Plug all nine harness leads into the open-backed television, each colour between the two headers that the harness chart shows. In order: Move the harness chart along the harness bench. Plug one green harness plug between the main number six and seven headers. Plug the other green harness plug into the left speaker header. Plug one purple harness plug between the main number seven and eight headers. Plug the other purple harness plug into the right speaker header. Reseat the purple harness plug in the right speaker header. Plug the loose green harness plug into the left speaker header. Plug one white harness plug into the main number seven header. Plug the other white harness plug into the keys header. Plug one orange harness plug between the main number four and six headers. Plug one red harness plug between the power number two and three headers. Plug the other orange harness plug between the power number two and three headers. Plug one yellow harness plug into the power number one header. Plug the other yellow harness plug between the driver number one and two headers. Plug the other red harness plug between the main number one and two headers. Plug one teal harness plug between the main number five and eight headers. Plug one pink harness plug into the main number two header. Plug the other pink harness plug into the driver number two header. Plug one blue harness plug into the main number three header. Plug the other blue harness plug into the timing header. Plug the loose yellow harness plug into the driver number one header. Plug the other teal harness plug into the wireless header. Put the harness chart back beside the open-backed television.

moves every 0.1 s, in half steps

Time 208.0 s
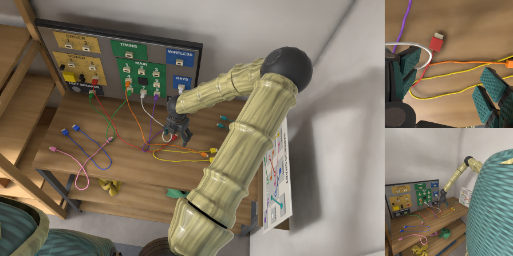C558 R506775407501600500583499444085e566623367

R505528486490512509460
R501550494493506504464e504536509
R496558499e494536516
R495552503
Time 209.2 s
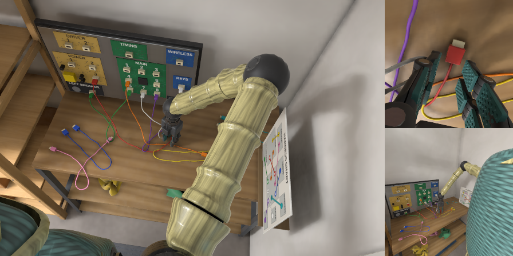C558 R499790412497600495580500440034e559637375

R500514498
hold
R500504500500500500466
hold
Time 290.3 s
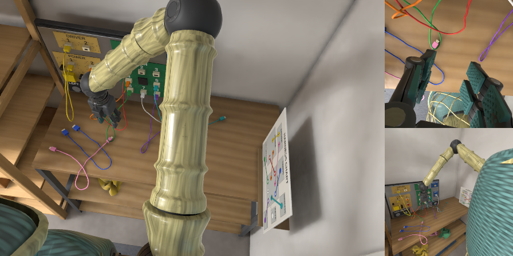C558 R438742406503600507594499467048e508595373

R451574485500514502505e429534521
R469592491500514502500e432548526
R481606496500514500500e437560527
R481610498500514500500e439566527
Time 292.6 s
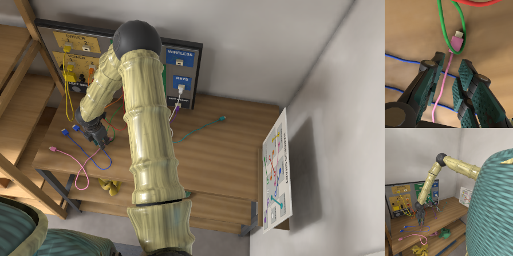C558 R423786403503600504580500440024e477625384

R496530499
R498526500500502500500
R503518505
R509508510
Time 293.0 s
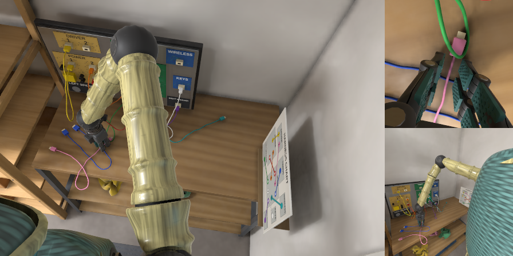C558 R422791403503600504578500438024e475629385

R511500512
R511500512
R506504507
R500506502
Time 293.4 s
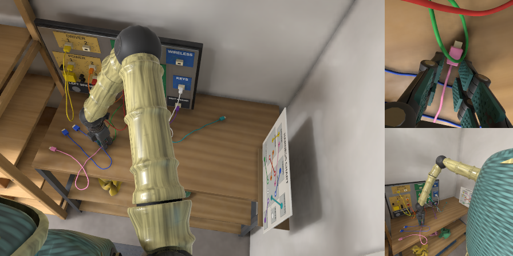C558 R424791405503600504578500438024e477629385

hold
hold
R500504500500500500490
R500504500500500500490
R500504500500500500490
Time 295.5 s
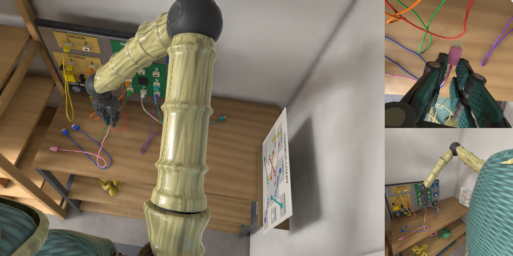C558 R441745410501600506595501468015e509599375

R573414555502480500500e611472467
R573416555501480498500e605476465
R571418555501480498500e596482465
R562430561500484498500e577492471
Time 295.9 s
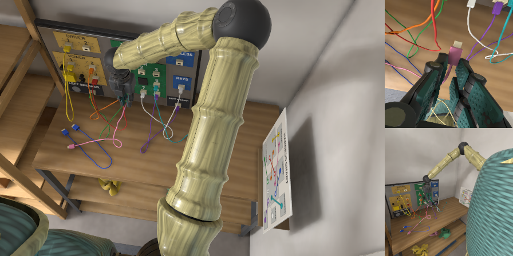C558 R455729420501600508598501481015e532594369

R551450568500488498500e554504483
R534480574e525518502
R518506578502498500500e502528516
R507522564502498500500e491530521
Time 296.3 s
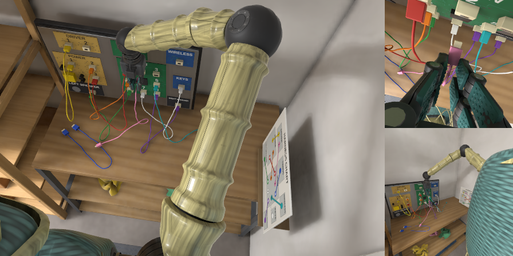C558 R463723436500600507599500487015e539599369

R504528542
R503518520
R501508506
hold
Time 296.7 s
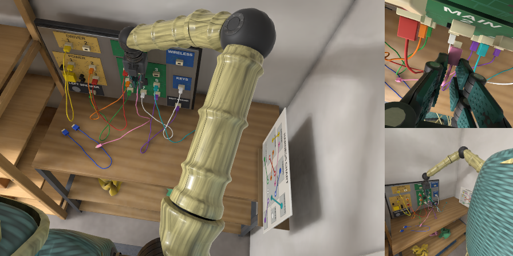C558 R464726442501600508599500487015e538603372

hold
R498502499
hold
R498502499
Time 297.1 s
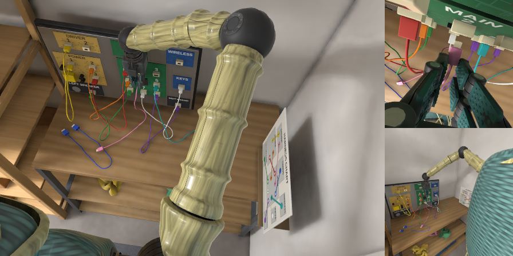C558 R464726442501600508599500487015e538602372

hold
R498502499
hold
hold
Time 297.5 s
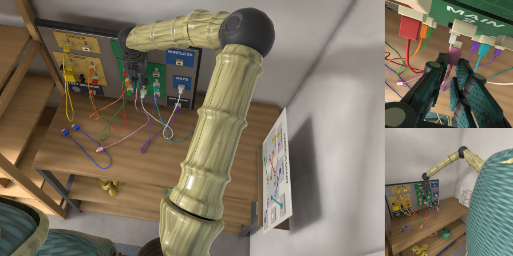C558 R464726442501600508599500487015e537602372

hold
hold
R498500500
hold
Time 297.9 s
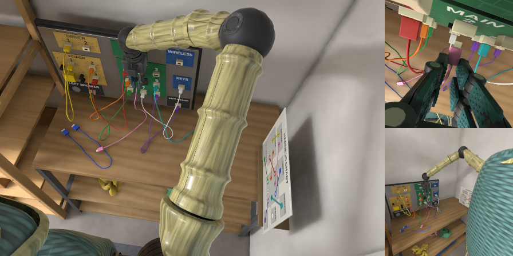C558 R463726442501600508599500487015e537602372

hold
R500502498
hold
hold
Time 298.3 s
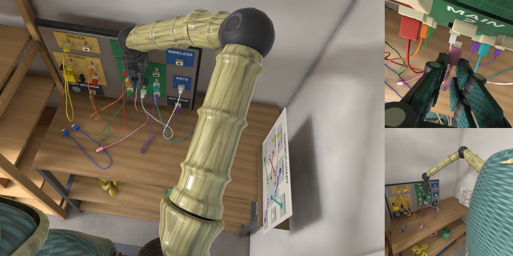C558 R463726442501600508599500487015e537602372

hold
hold
hold
hold
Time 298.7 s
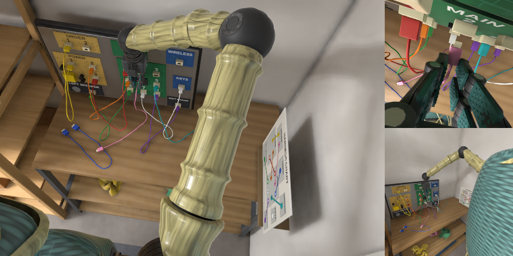C558 R463726442501600508599500487015e537602372

hold
hold
hold
hold
R501498504
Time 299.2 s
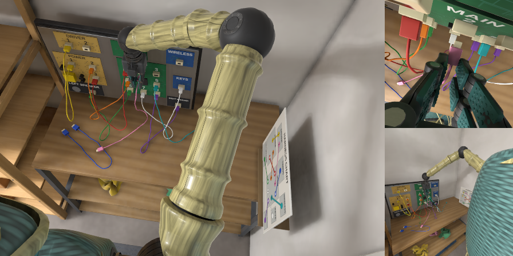C558 R463726442501600508599500487015e537602372

R502496510500502498500
R502500510
R500504508
R500506508
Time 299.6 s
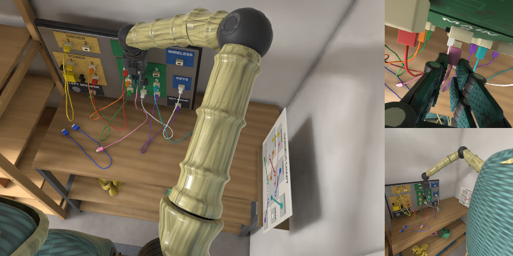C558 R464726444502600507599499487015e536603372

R499506506
R501504504
R503504503
R501504504
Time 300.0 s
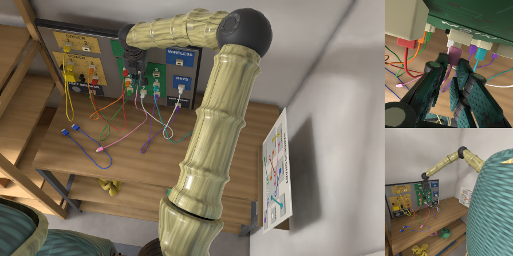C558 R464726445501600508599500487015e536603372

R497504503
R497504505502500500500
R499504506
R502502510
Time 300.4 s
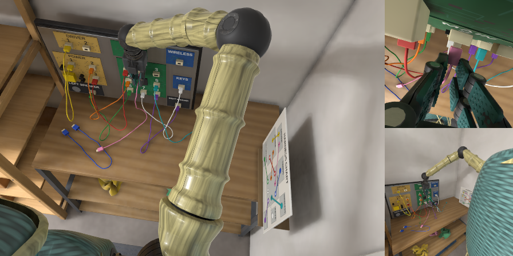C558 R464726445502600508599499487015e536603372

R503500514
R502504516
R501506514
R501506512504500499500
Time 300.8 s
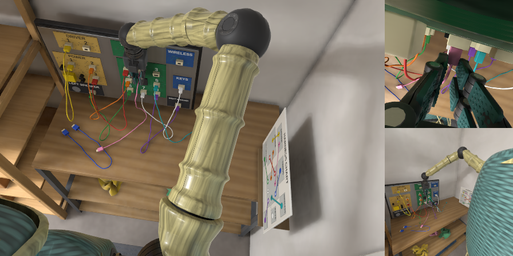C558 R464726447502600508599500487015e536604373

R502504510
hold
hold
R501502504
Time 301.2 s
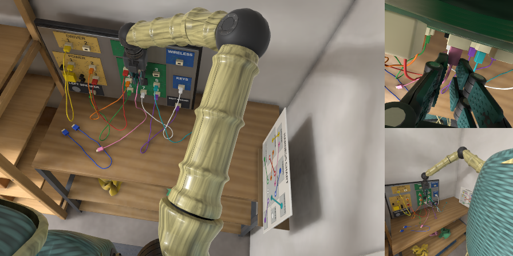C558 R464726447502600508599499487015e535604373

R500504498e509496494
Re507496496
R500502498
R500502498
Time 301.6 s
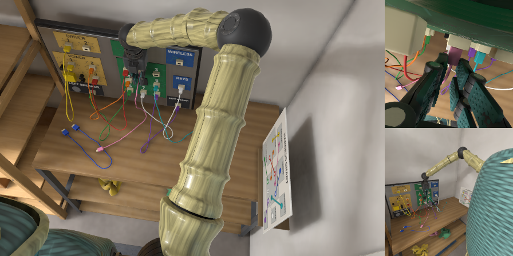C558 R464726447502600509599500487015e536604373

hold
hold
hold
R500502500500500500512
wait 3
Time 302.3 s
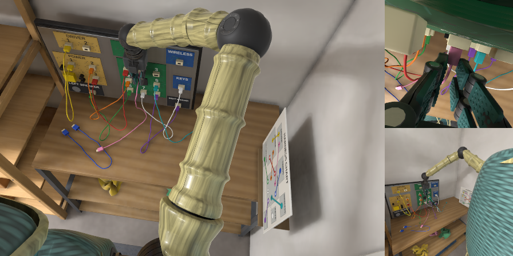C558 R464726447502600509599500487022e536604373

hold
hold
R498500499
R498492492
R498484482
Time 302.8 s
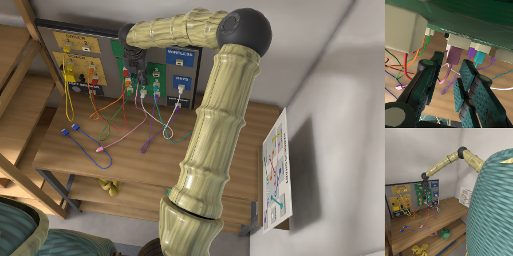C558 R464726446502600509599500487027e536603372

R494476466
R490474451
R486482423500498500500e516462472
R482492406498492500500e518464471
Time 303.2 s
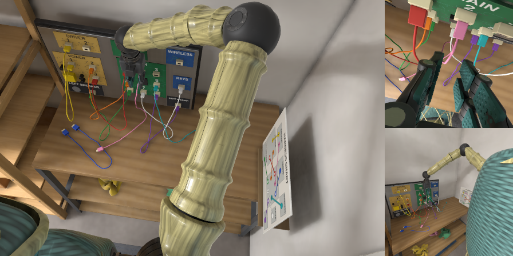C558 R462721435501600509599500487027e538596368

R477508413498472499500e510482483
R470522435495450497500e504504501
R464536453493434497500e501524514
R463540464495428497500e498532519
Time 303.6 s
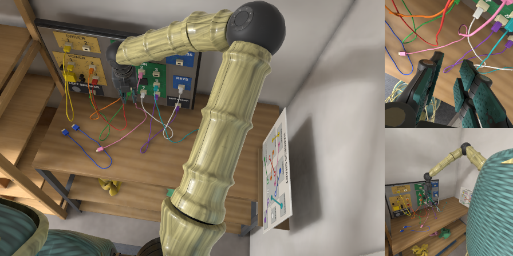C558 R457723421500600508599498513027e539596367

R462542462495426497500e499536521
R463536464496426499500e497534521
R461538464496424499500e495536522
R461542464496424499500e492536520
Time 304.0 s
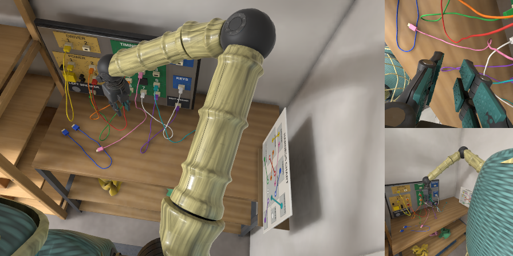C558 R449731413499600504576498564027e538604372

R461540464496424501500e490536519
R463538464499424502500e490534519
R462538462499424502500e488534519
R460540462499426502500e486536520
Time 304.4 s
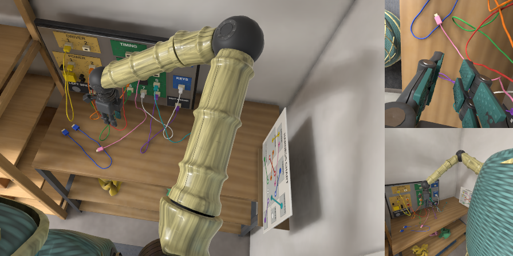C558 R441740405497600501529500596027e534612377

R461540464499426502500e484534518
R463540464499426504500e481534517
R466544471499432504500e481536517
R469552483499438504516e480542519
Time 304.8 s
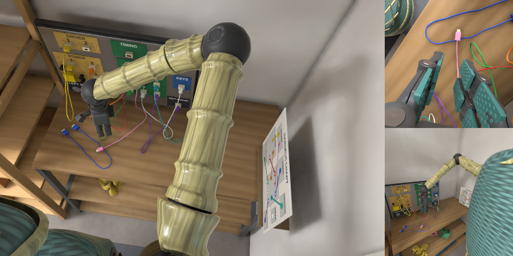C558 R432749397495600498468501595027e529621382

R476568504499456502500e476554522
R484584526500476502526e472558521
R488596536500490502500e474566521
R487596534e472566519
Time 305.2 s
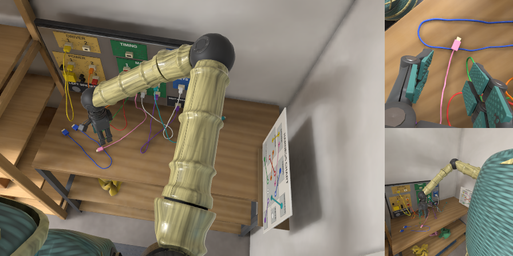C558 R428764400495600496448501585055e523634387

R486578518
R484554502
R488526495
hold
